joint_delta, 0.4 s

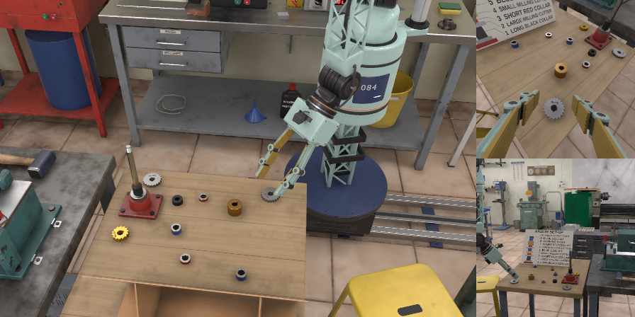R joints 33 48 137 -150 43 5, 543 -470 68, 25 -56 -79, -92 -40 0, 78. Torso joints 179. Base. Camera 1429 -724 994, -73 13 -68, 17 99 0

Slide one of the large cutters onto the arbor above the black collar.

R500538495482530524500 B500500500
